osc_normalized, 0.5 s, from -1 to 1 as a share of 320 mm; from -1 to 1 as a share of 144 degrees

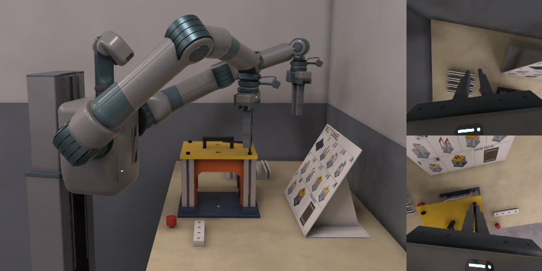R 509 73 240, -1 1 -100, -12 -99 0, 5. L 645 541 278, 0 0 -100, 50 -87 0, 24. Base. Camera 719 -1487 580, -22 96 -20, 97 22 0

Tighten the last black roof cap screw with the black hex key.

[0.002, 0.004, 0.069, 0.003, 0.000, 0.007, 1.00, 0.000, 0.000, 0.000, 0.000, 0.000, 0.000, 0.63, 0.000, 0.000, 0.000]
